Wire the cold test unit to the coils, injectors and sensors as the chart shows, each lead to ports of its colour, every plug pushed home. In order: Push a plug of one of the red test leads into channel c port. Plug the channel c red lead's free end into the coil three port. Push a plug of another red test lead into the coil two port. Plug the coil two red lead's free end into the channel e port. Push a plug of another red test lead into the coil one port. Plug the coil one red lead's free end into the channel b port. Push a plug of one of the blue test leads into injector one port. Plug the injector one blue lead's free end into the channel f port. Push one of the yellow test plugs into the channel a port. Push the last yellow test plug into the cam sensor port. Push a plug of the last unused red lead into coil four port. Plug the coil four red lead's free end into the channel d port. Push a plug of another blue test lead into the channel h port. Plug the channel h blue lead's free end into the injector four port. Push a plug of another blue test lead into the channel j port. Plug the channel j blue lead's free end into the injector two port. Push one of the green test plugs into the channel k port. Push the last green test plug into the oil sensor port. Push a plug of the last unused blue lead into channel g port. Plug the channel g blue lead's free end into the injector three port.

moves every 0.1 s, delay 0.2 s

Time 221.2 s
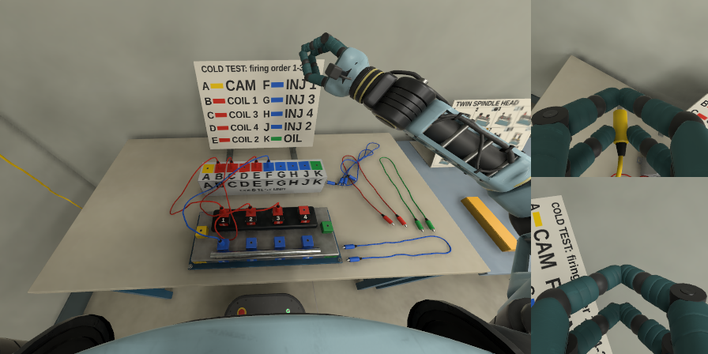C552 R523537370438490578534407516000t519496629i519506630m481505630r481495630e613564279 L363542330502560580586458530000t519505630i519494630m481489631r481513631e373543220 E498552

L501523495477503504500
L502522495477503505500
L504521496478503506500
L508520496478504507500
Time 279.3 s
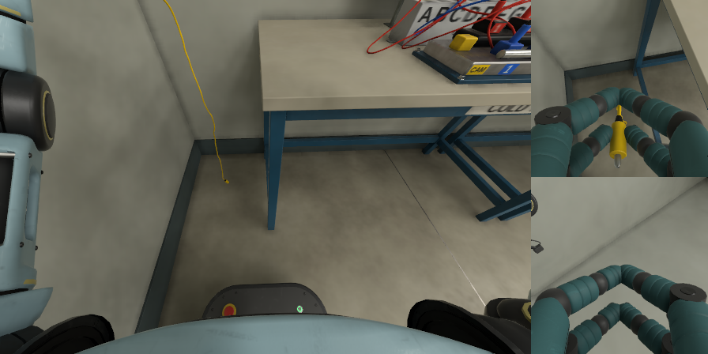C552 R538478323438439549571430501000t519496629i519506630m481505630r481495630e620561265 L446508380512574566598500483000t519505631i519494631m481487632r481511632e420527300 E498552

R500474498e500475500 L499474498e500474500
R500475498e500476500 L500475498e501476500
R499477499e500477501 L500476499e501477500
R499478499e499478501 L500477499e500478501
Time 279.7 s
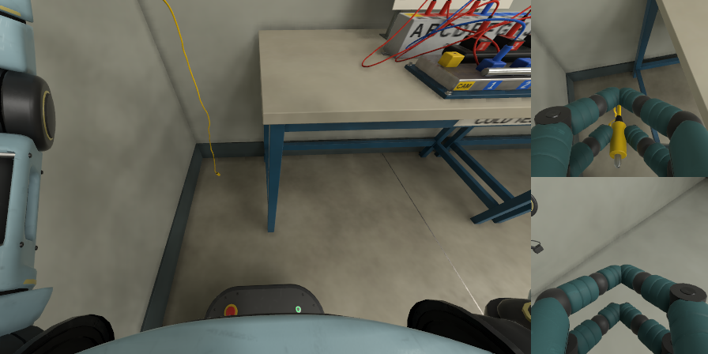C552 R538478323438439549571430501000t519496629i519506630m481505630r481495630e620561265 L446508380512574566598500483000t519505631i519494631m481487632r481511632e420527300 E498552

R499480499e499480500 L499480499e497480502
R499483499e499483499 L499483499e497483502
R500487499e499487500 L499487499e498487501
R500491499e500492500 L500491499e500492500
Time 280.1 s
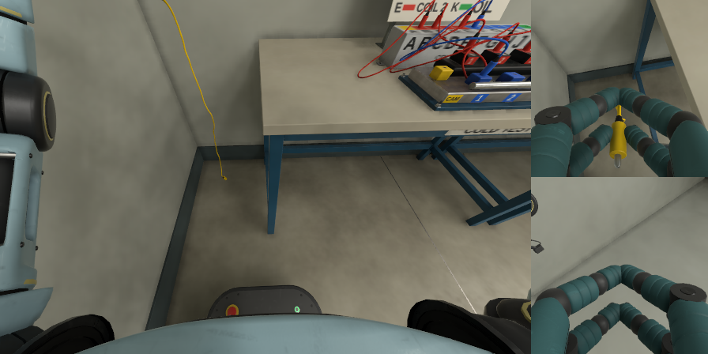C552 R538479323438439549571430501000t519497629i519506630m481505630r481495630e620563265 L446510380511574566598500483000t519505631i519494631m481487632r481511632e419529301 E498552

Re500495500
hold
hold
L499499498
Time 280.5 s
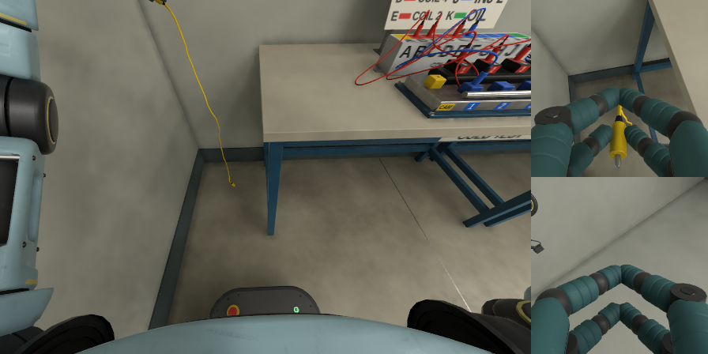C552 R538480323438439549571430501000t519497629i519506630m481505630r481495630e620564265 L446510380512574566598500483000t519505631i519494631m481487632r481511632e419530301 E498552

hold
hold
hold
hold
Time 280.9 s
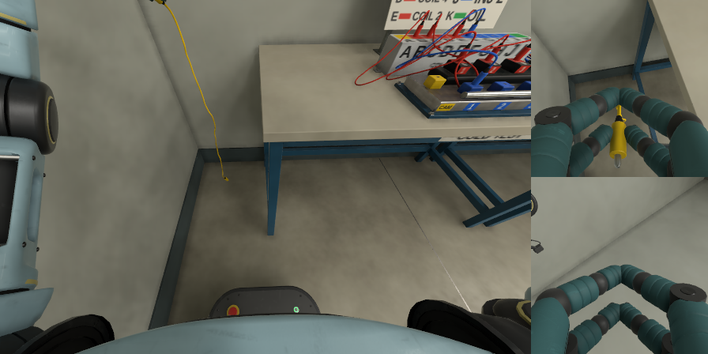C552 R538480323438439549571430501000t519497629i519506630m481505630r481495630e620564265 L446510380512574566598500483000t519505631i519494631m481487632r481511632e419530301 E498552

hold
hold
hold
hold
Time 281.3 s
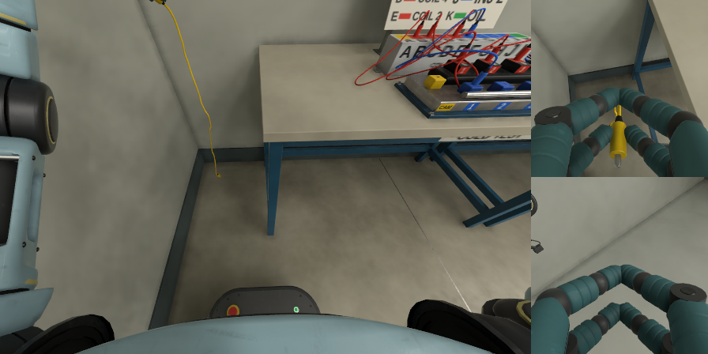C552 R538480323438439549571430501000t519497629i519506630m481505630r481495630e620564265 L446510380512574566598500483000t519505631i519494631m481487632r481511632e419530301 E498552

hold
hold
hold
hold
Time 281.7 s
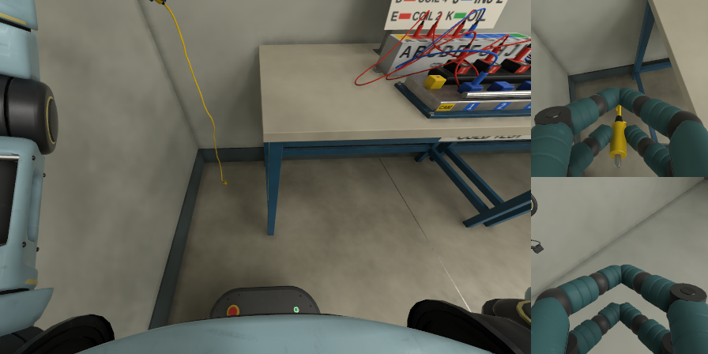C552 R538480323438439549571430501000t519496629i519506630m481505630r481495630e620564265 L446510380512574566598500483000t519505631i519494631m481487632r481511632e419530301 E498552

hold
hold
hold
hold
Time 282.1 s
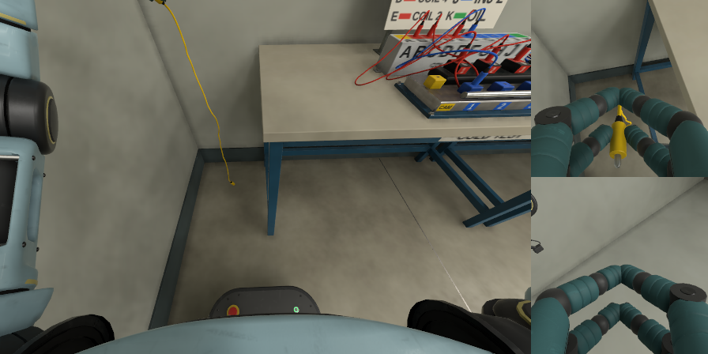C552 R538480323438439549571430501000t519496629i519506630m481505630r481495630e620564265 L446510379512574566598500483000t519505631i519494631m481487632r481511632e419530301 E498552

hold
hold
hold
hold
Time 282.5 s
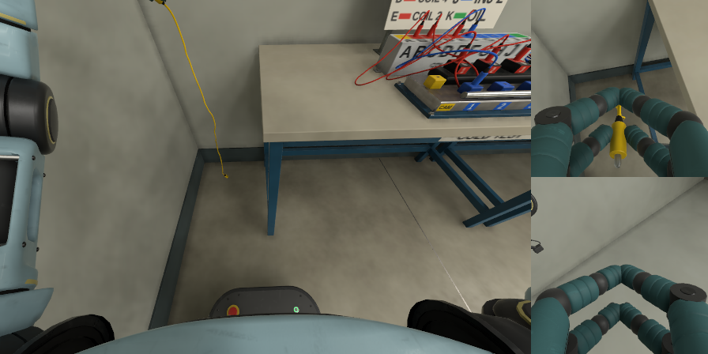C552 R538480323438439549571430501000t519497629i519506630m481505630r481495630e620564265 L446510379512574566598500483000t519505631i519494631m481487632r481511632e419530301 E498552

hold
hold
hold
hold
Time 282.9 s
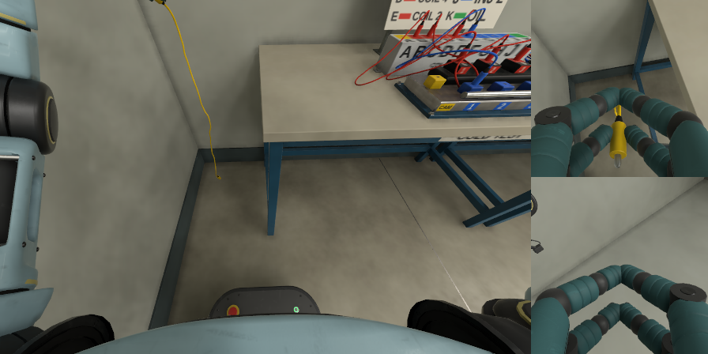C552 R538480323438439549571430501000t519497629i519506630m481505630r481495630e620564265 L446510379512574566598500483000t519505631i519494631m481487632r481511632e419530301 E498552

hold
hold
hold
hold
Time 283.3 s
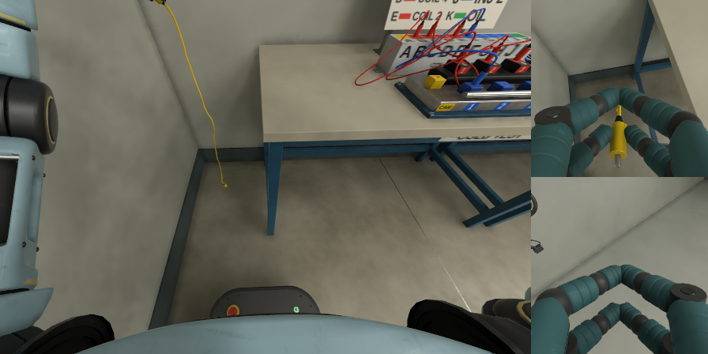C552 R538480323438439549571430501000t519497629i519506630m481505630r481495630e620564265 L446510379512574566598500483000t519505631i519494631m481487632r481511632e419530301 E498552

hold
hold
hold
hold
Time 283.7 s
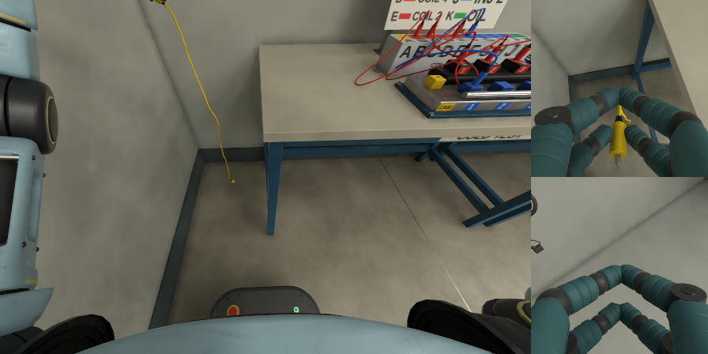C552 R538480323438439549571430501000t519497629i519506630m481505630r481495630e620564265 L446510379512574566598500483000t519505631i519494631m481487632r481511632e419530301 E498552

R499498498 L500498499
R499496498e499497501 L500496499e501496500
R499492498e499494501 L499492499e501492500
R500488499e499489501 L499488498e500488500
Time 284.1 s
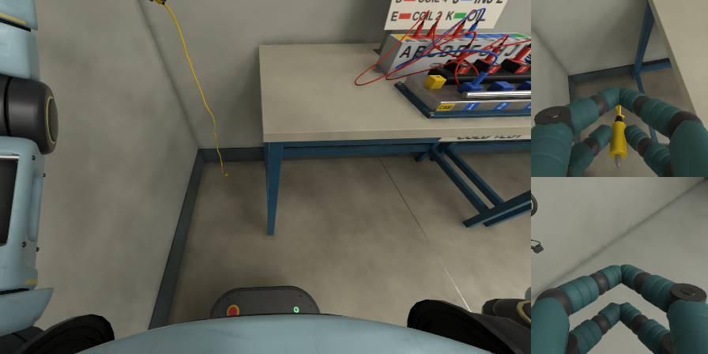C552 R538480323438439549571430501000t519497629i519506630m481505630r481495630e620563265 L446510380512574566598500483000t519505631i519494631m481487632r481511632e419529301 E498552

R500484499e499485501 L499484498e500484500
R500480499e500481500 L499480498e501480500
R499476499e500477501 L500476499e502476500
R499472499e500473502 L500472499e503473500
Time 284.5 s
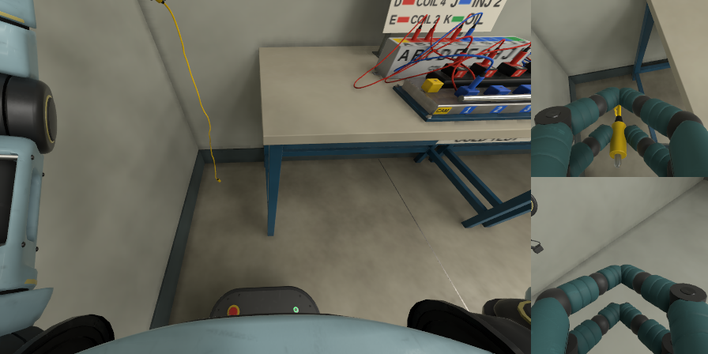C552 R538479323438439549571430501000t519497629i519506630m481505630r481495630e620562265 L446510379512574566598500483000t519505631i519494631m481487632r481511632e419528300 E498552

R499470498e500471502 L500469499e504470500
R499471498e500472501 L499470499e503471500
R499472498e500473501 L499471498e502472500
R499473499e500474501 L499473498e501474500
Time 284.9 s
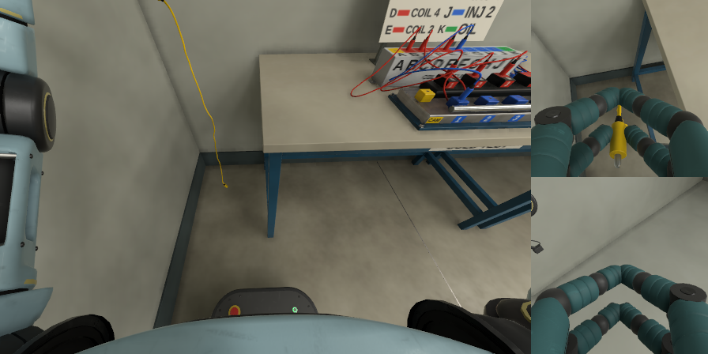C552 R538478323438439549571430501000t519497629i519506630m481505630r481495630e620561265 L446509380512574566598500483000t519505631i519494631m481487632r481511632e420527300 E498552

R500475499e500476500 L499475499e500476500
R500475499e500476500 L499476499e500476500
R500476498e500477500 L499476499e500477500
R499476498e499477501 L499476498e500477500
